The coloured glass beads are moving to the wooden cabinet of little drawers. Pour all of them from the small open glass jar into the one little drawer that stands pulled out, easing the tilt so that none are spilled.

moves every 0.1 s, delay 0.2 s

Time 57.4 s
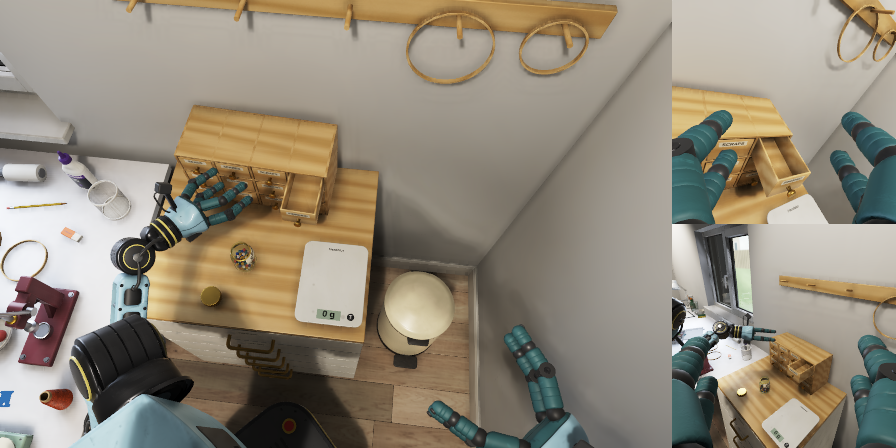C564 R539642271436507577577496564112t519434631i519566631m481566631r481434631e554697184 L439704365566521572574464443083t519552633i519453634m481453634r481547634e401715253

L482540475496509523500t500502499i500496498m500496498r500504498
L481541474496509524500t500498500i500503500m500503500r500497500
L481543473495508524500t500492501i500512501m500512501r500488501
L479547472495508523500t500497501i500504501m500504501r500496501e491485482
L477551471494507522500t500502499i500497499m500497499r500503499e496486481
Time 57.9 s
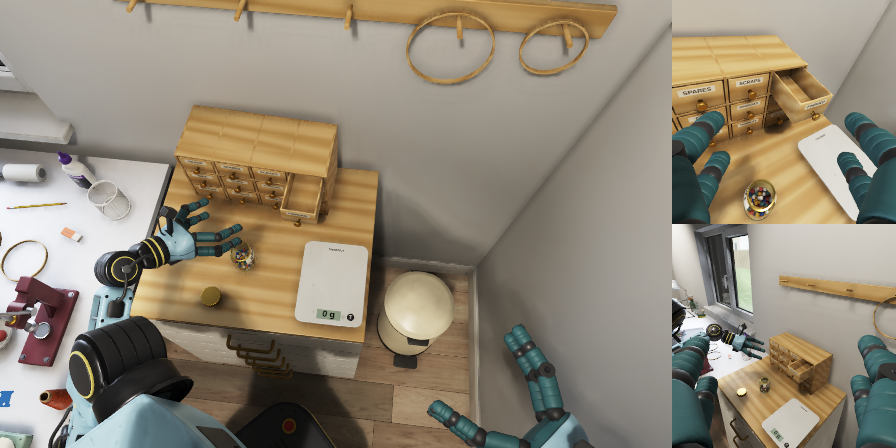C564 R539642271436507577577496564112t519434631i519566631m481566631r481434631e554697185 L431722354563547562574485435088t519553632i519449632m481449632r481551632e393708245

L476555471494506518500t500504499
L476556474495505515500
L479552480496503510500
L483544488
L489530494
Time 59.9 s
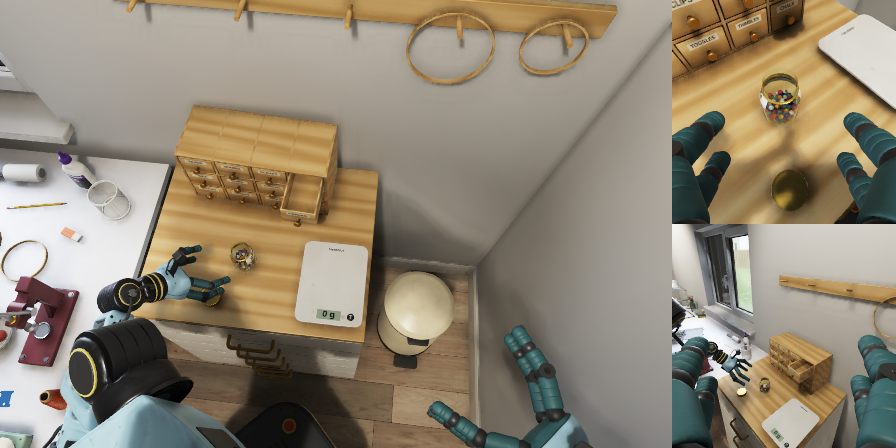C564 R539642270436507577577496564112t519434631i519566631m481566631r481434631e554697184 L421756345552568551570500429092t519554631i519446631m481446631r481554631e393706242

L525534526t500496500i500504500m500504500r500496500e516523529
L523530522t500495500i500504500m500504500r500496500
L520525519i500505500m500505500r500495500
L515520515t500496500i500503500m500503500r500497500
L511515511t500495500i500507500m500507500r500493500
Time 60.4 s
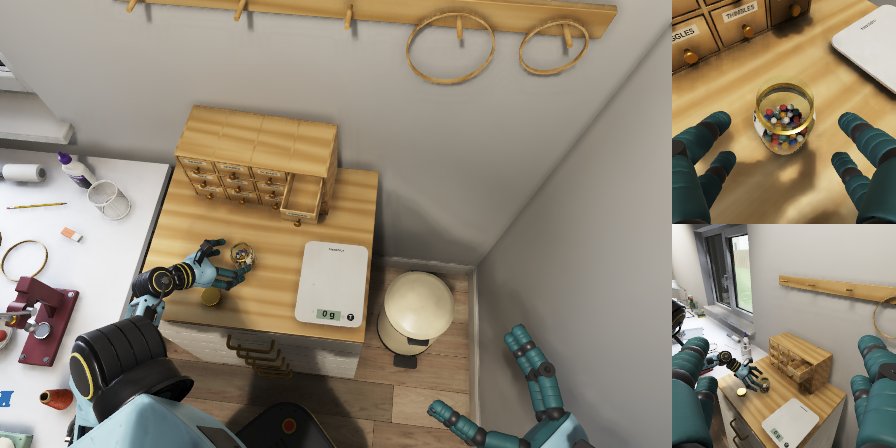C564 R539642271436507577577496564112t519434631i519566631m481566631r481434631e554697185 L430770356552568551570500429080t519548631i519452631m481452631r481548631e399715254

L507509506t500488499i500517499m500517499r500483499
Lt500496500i500505500m500505500r500495500
L501501500t500503500i500496500m500496500r500504500
Lt500495500i500505500m500505500r500495500
Lt500495500i500505500m500505500r500495500
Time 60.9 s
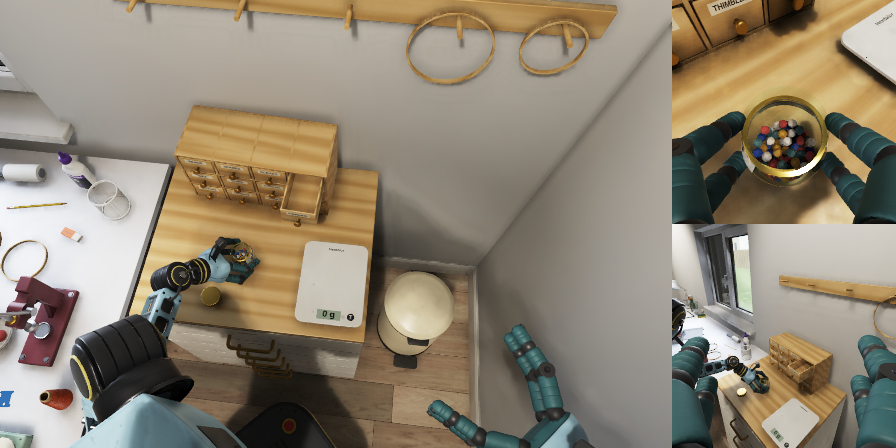C564 R539642271436507577577496564112t519434631i519566631m481566631r481434631e554697184 L434775360552568551570500429058t519538631i519464631m481464631r481536631e401717258

Li500505500m500505500r500495500
Lt500495500i500505500m500500499r500495500
Lt500495500i500505500r500500499
Lt500495500i500505500
Lt500499500i500502499m500502500r500498499
Lt500494499i500511498m500512499r500488499
Lt500487497i500521494m500521496r500478496
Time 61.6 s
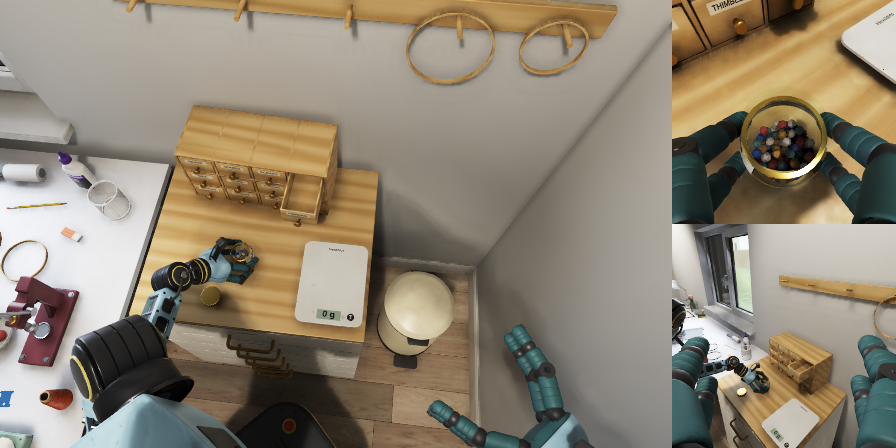C564 R539642271436507577577496564112t519434631i519566631m481566631r481434631e554697185 L435775360552568551570500429049t519532631i519467632m481464631r481535631e401717258

Lt500483496i500527492m500526494r500474494
Li500525493
hold
hold
L501492498
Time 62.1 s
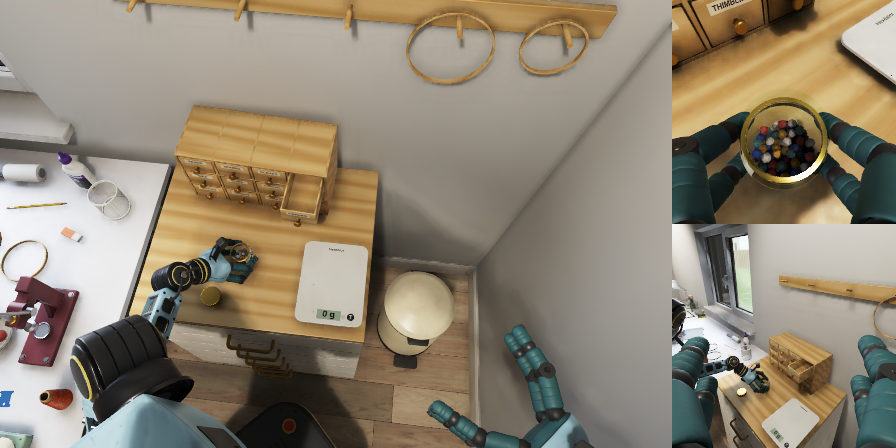C564 R539642271436507577577496564112t519434631i519566631m481566631r481434631e554697185 L435775360552568551570500429044t519530630i519470631m481466631r481533631e401717258

L503483496
L508469493498499499500
L512460491495498497500e502497490
L515454491490496494500e503499495
L516453492486495491500e503502503
L518454494482494489500e503505511
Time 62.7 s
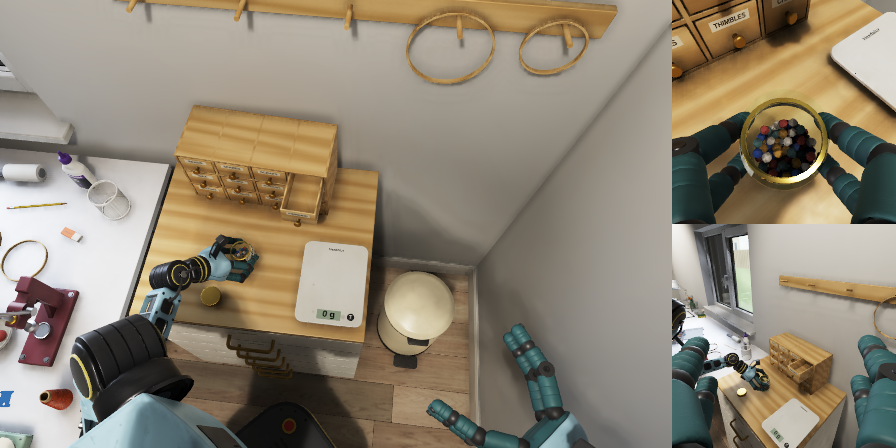C564 R539642271436507577577496564112t519434631i519566631m481566631r481434631e554697184 L437766357552569550571496430044t519530630i519470631m481466631r481533631e401716255

L519455496481493488500t500483496i500526492m500527493r500473493
L521456498480493488500
L523458499480493489500
L526459501480493489500
L528461503480493489500e514510534
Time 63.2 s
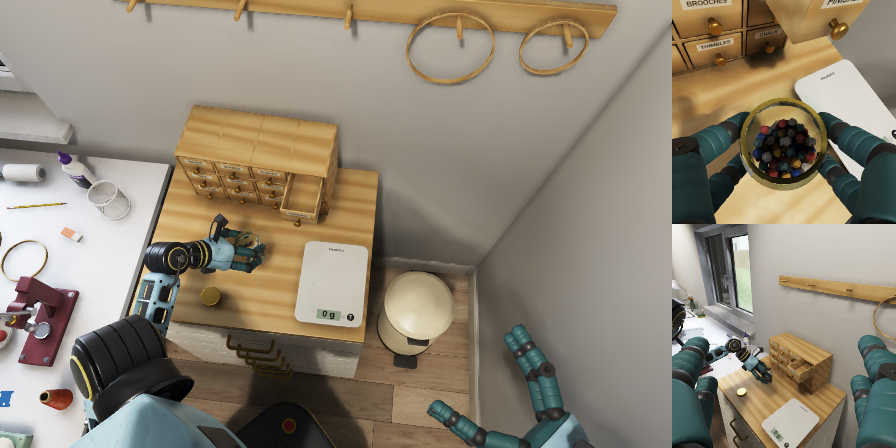C564 R539642271436507577577496564112t519434631i519566631m481566631r481434631e554697185 L446747355559572537575468442043t519530630i519470631m481466631r481533631e402718261

L530463505481493488500
L532466507481493488500
L534469509481493488500
L536471512480492489500
L537475514480492489500e528503539
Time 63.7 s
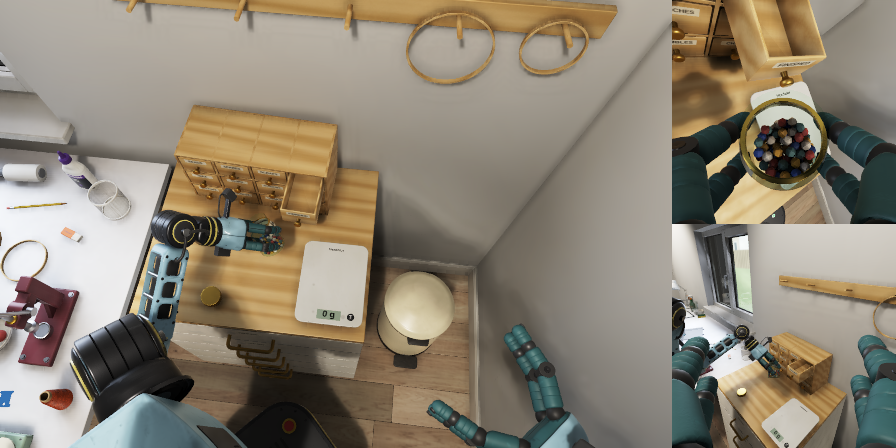C564 R539642271436507577577496564112t519434631i519566631m481566631r481434631e554697184 L458732357568570524573442463043t519530630i519470631m481466631r481533631e408722276

L539479516480493489500e532501536
L539484518481493488500e533499532
L539488519482493488500e532497529
L536493518483493490500e529496523
L532498516485494491500e526496519
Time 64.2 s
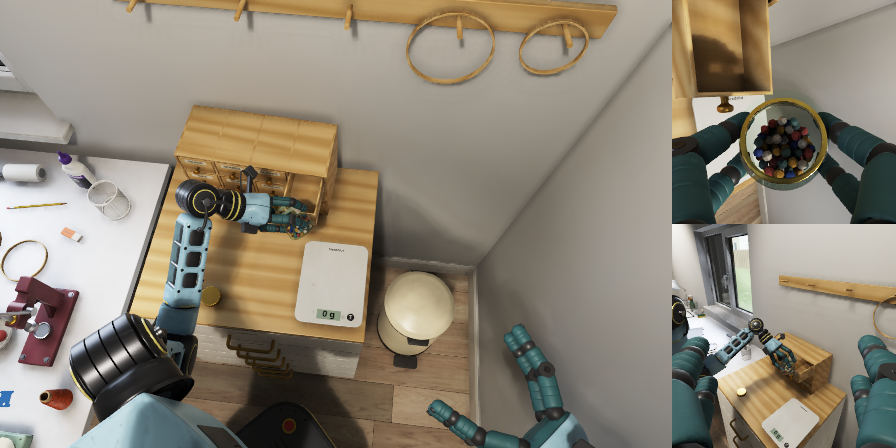C564 R539642271436507577577496564112t519434631i519566631m481566631r481434631e554697184 L475723364577563512564424490043t519530630i519470631m481466631r481533631e420722291

L524502513488495493500
L517506509491496494500
L509505505
hold
hold
